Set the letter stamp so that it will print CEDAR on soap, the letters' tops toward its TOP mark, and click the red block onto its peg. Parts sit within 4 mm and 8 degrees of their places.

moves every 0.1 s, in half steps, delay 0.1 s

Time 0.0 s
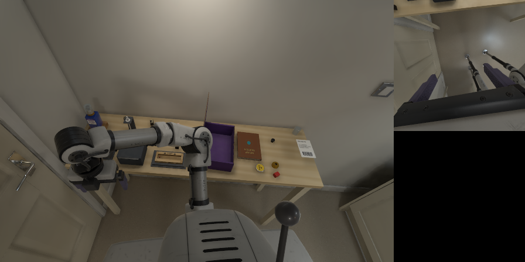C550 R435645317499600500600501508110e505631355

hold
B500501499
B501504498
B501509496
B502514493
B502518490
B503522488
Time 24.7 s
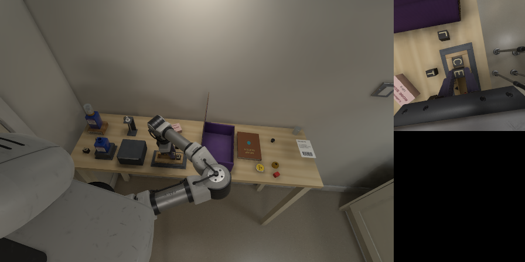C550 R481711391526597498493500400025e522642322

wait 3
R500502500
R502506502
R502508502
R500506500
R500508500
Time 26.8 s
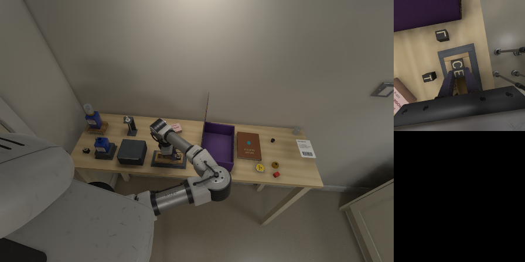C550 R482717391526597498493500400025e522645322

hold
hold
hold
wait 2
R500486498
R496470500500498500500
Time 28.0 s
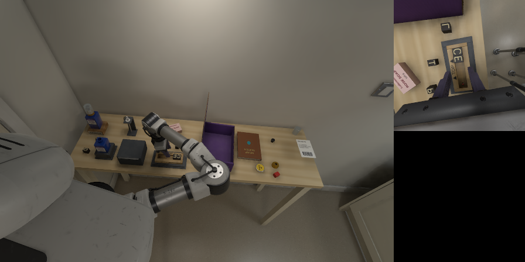C550 R472706392524597501502501400040e520639326

R388474510498462506500e469498570
R386476510499460508500e463500573
R386476510497460508500e458500575
R388476510496462506500
R388476508496462506500
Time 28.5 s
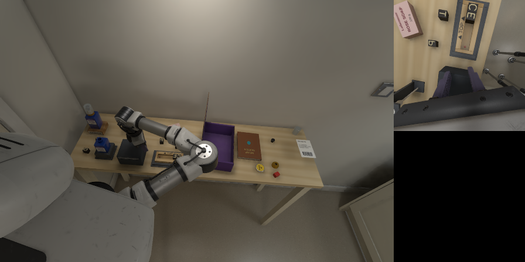C550 R443699395517598507536500407040e511638345

R388476508496460506500
R388476508496460506500
R386476509496462506500
R386474509496462506500
R388476508494460506500
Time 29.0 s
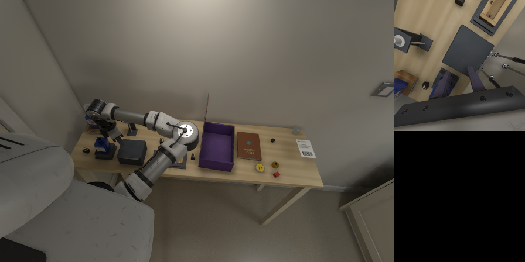C550 R413693397510599508566500425040e494636364

R388476508494460506500
R386480509494462504500
R386486509494462504500
R392506508494462504500
R404528505494464504500
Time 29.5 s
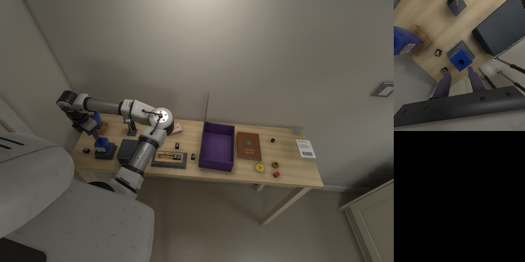C550 R383687399503600505588499453040e470636379

R422552504494466502500
R444570502496470502500
R466580501496478502500
R482576501498484502500
R492560501
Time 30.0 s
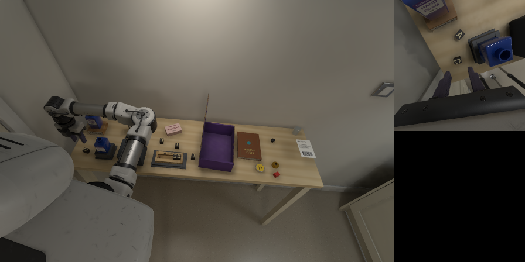C550 R365701400501600500598499480040e454645385

R498544500
R500526500
R500514500e504514500
hold
hold
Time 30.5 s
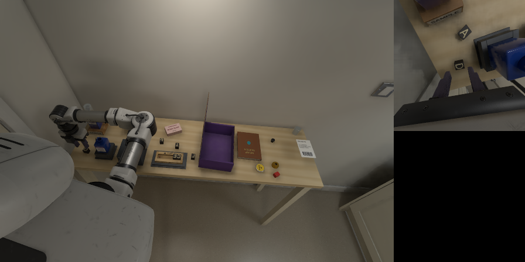C550 R364711400500600500599500483040e453650386

R500498500
hold
R500504500
R502514502
R502528504
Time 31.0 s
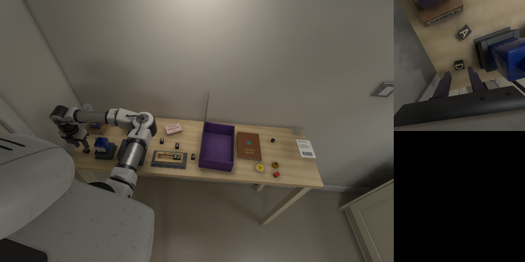C550 R364712400500600500599500483040e453651386

R502538504
R502542502
R500532500
R500518500
hold
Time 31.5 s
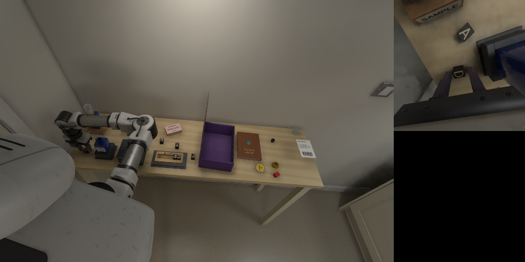C550 R364721400500600500599500483040e453655386

hold
R500500500500500500460
hold
hold
hold
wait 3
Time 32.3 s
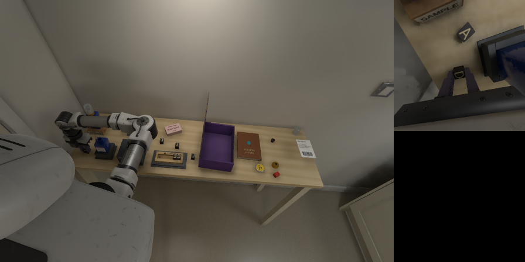C550 R364721400500600500599500483025e453655386

hold
R500486500
R500468500
R500440500500504500500
R502418500500512500500
R508402501500522500500
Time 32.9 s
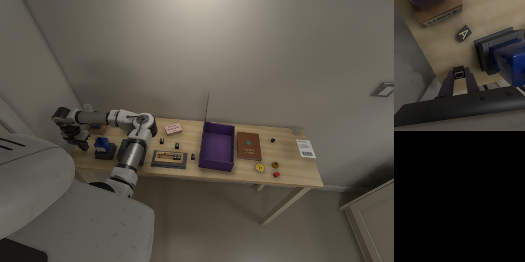C550 R364712400500600500598500481025e454652386

R518398501500530500500
R534404497500532500500
R554416496500534500500
R576440494500534500500e564476477
R592462493498534498500e580486470
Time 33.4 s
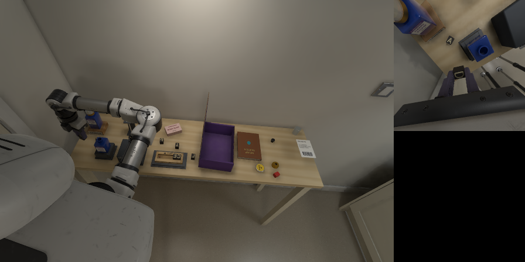C550 R373688400499600501589501455025e460639383

R602486492498534498500
R608502492500536500500
R608510490500536500500
R608514490498536500500
R608516490498536498500
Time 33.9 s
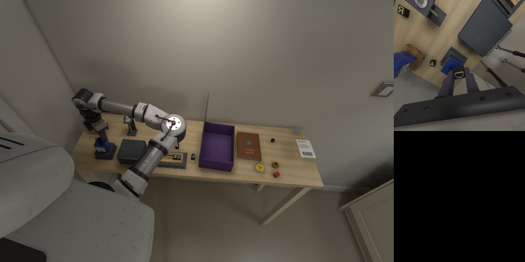C550 R400686398500600500571501429025e484637372

R608516492500536498500
R608516492500534500500
R608516490500534500500
R608516490500536500500
R608516492500536498500
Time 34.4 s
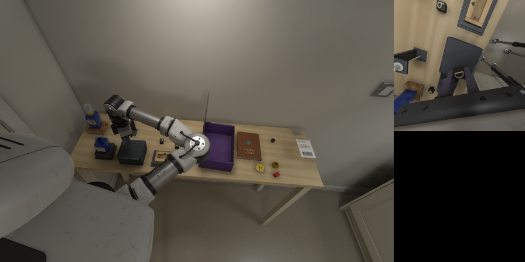C550 R429691395500600500545501410025e506640353

R608516492500534498500e550516418
R606516492500534500500e546522416
R606518492500536500500
R606524492500536500500
R600534493500534498500
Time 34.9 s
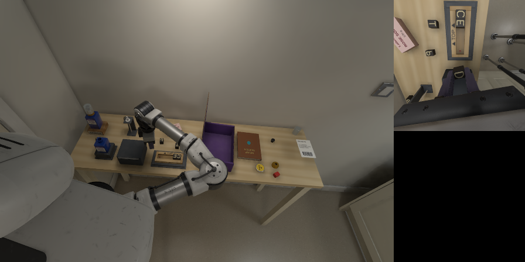C550 R457695393500600500513500401025e519645330

R590544493500530498500
R568552495500520500500
R546554497500512500500
R524546498
R510536497
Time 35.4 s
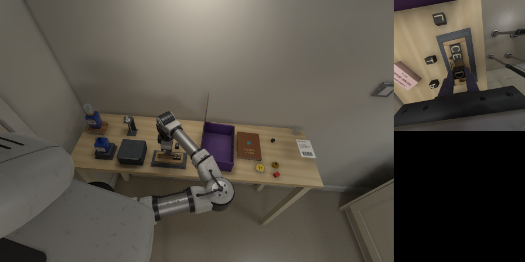C550 R476708392500600500494500400025e524651316

R502522500500500500500
R500512500
hold
R498502500
hold
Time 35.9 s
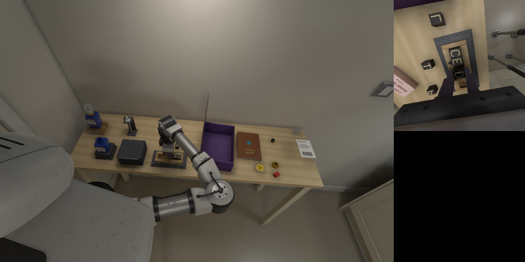C550 R476712392500600500493500400025e524653315

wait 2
R502502500
R502506498
R502508498
R500508500
R500508500
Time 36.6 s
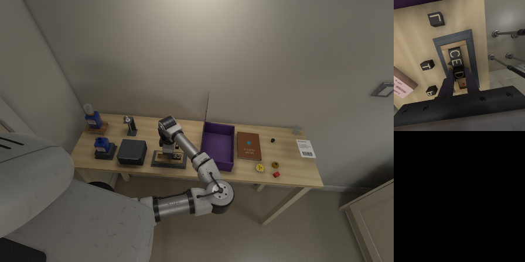C550 R477713391500600500493500400025e525654315

R500508500
R502510500
R502510500
R504510500
R504508500
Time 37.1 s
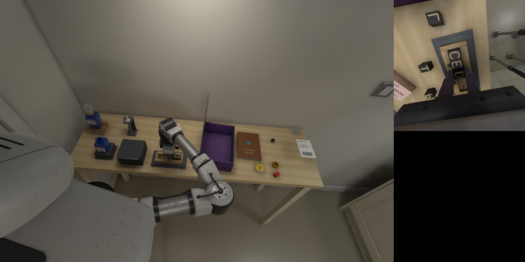C550 R477715391500600500493500400025e525655314

R504506500
R504506500
hold
hold
hold
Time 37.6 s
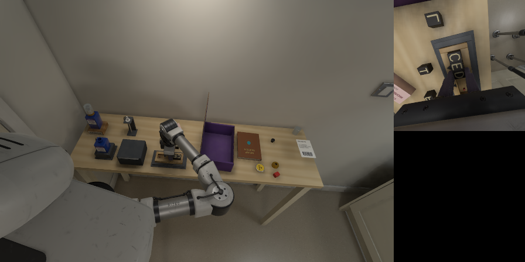C550 R478717391500600500493500400025e525656314

hold
R500502500500500500515
hold
hold
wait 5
R500484500
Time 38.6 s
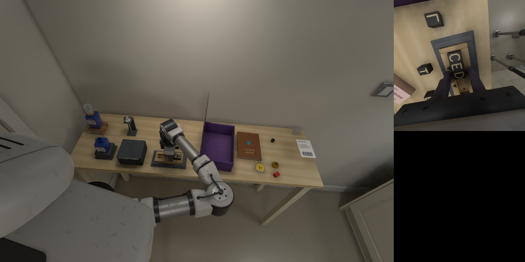C550 R478717391500600500493500400040e525656314

R498468500
R486452505500494498500
R471444508500486498500
R455448513500474498500
R443460516500466498500e486482551
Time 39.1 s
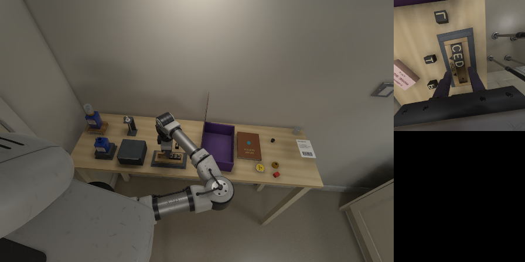C550 R474707393501600500500500400040e524651316

R435472517500462496500e484490557
R433482517500460496500
R431486519502460498500
R431490519502462498500
R431492519502462498500
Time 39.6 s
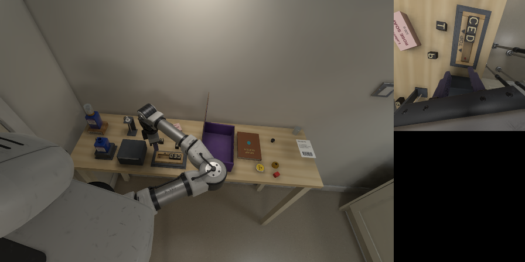C550 R456700397503600502535500406040e519647331

R431494521502460496500
R431494521502460498500
R431496519502462498500
R431496519502462498500
R429494519502460498500
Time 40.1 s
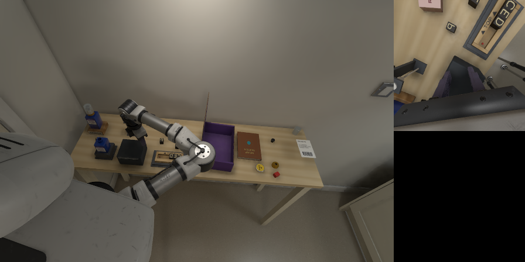C550 R438699402505600505565500424040e511645347

R429494519502460498500
R429494521504462498500
R429494521504462500500
R429494521504462500500
R429496519504460500500
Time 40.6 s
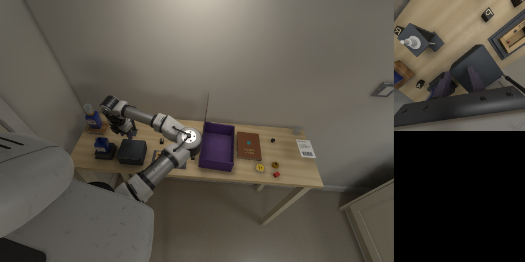C550 R419697408505600509588500452040e499643361

R429496519504460498500
R429494519502462498500e447504542
R429494521502462500500
R429496521504460502500
R427498519504460502500
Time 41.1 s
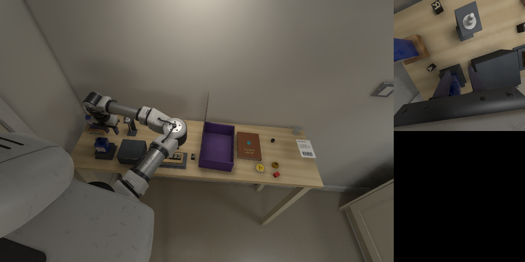C550 R401696413502599512599500486040e485643372

R427504519504462500500
R427510519504462500500
R431520519504462502500
R435530517504462502500
R447544514504470502500
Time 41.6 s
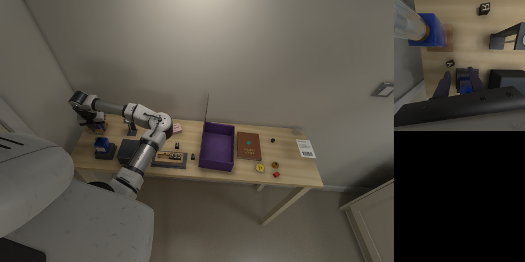C550 R382699418497599515598500521040e471645380

R463554511502480502500
R480550505502488502500
R490538501
R498522498500500500500
R500512500
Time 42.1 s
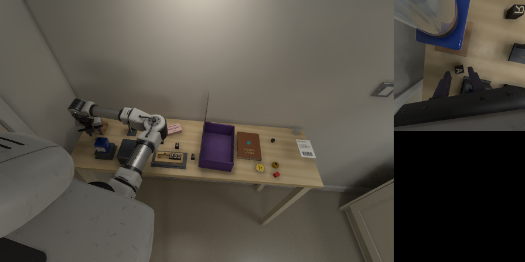C550 R375710420494598516594500534040e465651383

R500506500
R500502500
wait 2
R498514498
R498528496500498500500
R498540496
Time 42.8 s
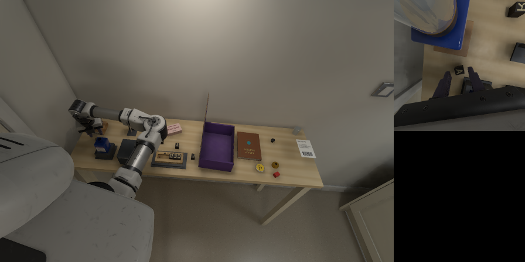C550 R375712420494598516594500534040e465652383

R500542498
R498532500e498524500
R500518500
hold
hold
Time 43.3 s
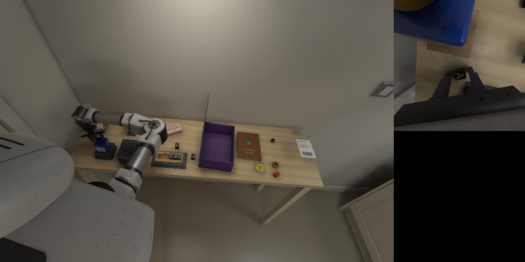C550 R374721419494599516594500534040e464657383

R500500500500500500460
hold
hold
hold
hold
hold
